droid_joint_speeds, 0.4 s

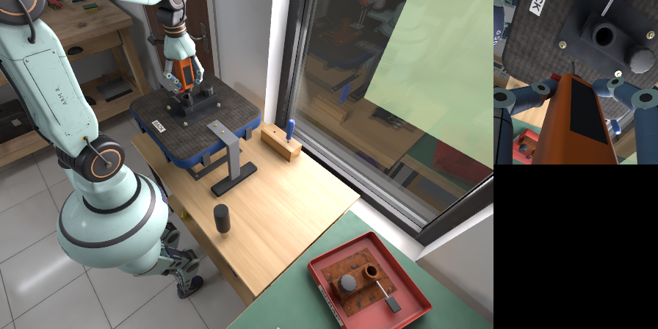R joints -16 -6 115 -2 66 16, 341 90 424, 1 -1 -100, 100 0 1, 43, tips 0 -29 146, 25 15 146, -26 15 146. Torso joints 316. Base. Camera 13 -590 916, 40 46 -79, 76 -65 0

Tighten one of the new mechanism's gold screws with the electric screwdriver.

[-0.11, -0.09, 0.31, -0.01, -0.22, 0.12, 0.80, 0.000, 0.000, 0.000, -0.003, 0.001, -0.003, 0.000, 0.000, 0.000, 0.000, 0.000, 0.000, 0.000]
